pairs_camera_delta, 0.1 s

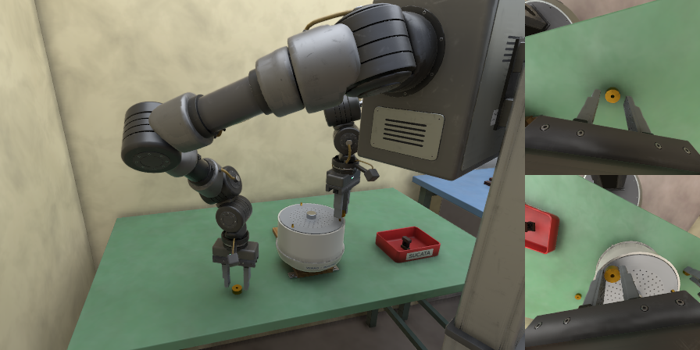R 219 101 886, 0 94 35, -64 27 -72, 25. L -68 288 848, 0 94 35, -98 -7 19, 42. Base. Camera 596, 0 -94 -35

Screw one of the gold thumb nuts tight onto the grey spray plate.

R: position x=+0 y=+8 z=+3 rotation rx=+0.0 ry=+0.0 rz=+0.1 grip=-25 | L: position x=-1 y=+11 z=+4 rotation rx=+0.0 ry=+0.1 rz=+0.0 | base forward=+0 left=+0 turn_left=+0.0
